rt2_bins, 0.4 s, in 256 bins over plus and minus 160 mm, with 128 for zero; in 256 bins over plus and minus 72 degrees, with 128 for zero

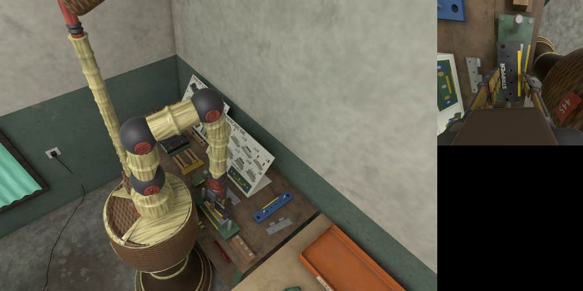R 320 -5 931, 1 1 -100, -94 -34 -1, 49. Base. Camera 24 -596 2173, 29 58 -76, 91 -42 3

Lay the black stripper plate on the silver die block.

0 125 129 116 128 128 120 178 128 128 128
